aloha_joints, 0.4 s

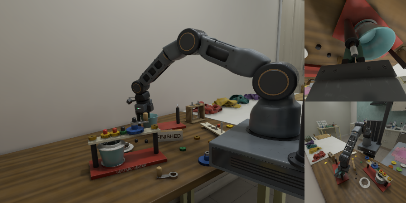R joints -7 56 71 -13 50 -4, 639 35 74, 7 -16 -98, 31 -93 18, 7. Torso joints 575. Base. Camera -107 691 365, 71 -68 -19, -70 -71 -6
[-0.115, 0.978, 1.244, -0.223, 0.879, -0.072, 0.07, 0.575, 0.000, 0.000, 0.000]

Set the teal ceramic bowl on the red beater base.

[-0.115, 0.977, 1.245, -0.226, 0.879, -0.070, 0.23, 0.575, 0.000, 0.000, 0.000]
